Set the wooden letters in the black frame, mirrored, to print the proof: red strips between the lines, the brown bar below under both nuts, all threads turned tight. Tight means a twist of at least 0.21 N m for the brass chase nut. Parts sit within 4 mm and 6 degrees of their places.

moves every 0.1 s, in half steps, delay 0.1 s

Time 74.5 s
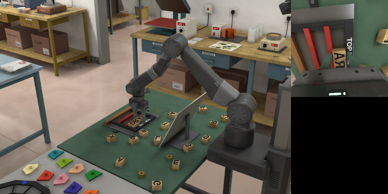C526 R484755688500600500581500441049e533630645

R507456471500508500505
R514468442500514500500
R519486414500522500500
R521496396500526500500
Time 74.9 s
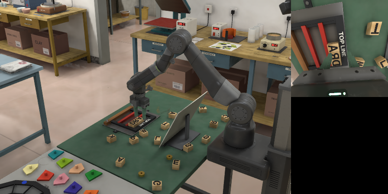C526 R486748679500600500576500435053e536623640

R524500395500528500500
R519504412500522500500
R515508438500516502500
R510516467498510501500
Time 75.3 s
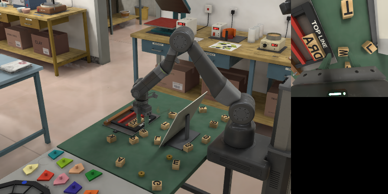C526 R490748659500600501563500422054e539617628

R505518487498504500500
R500516498
R502508500
hold
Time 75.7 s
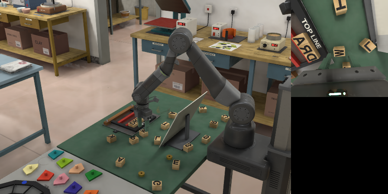C526 R491752656500600500560500420054e537618627

hold
hold
R500506498
R500516498
R502522500
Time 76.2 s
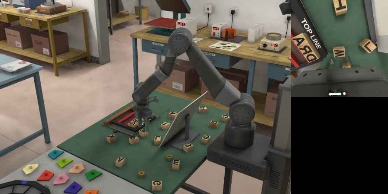C526 R491753656500600500560500420054e536619627

R502524500
R502518500
R502510500
hold
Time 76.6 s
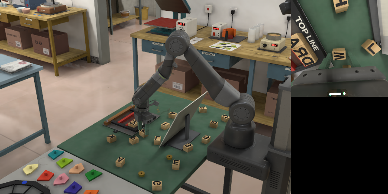C526 R491757656500600500560500420054e534622628

hold
R502500499
hold
hold
R502498500
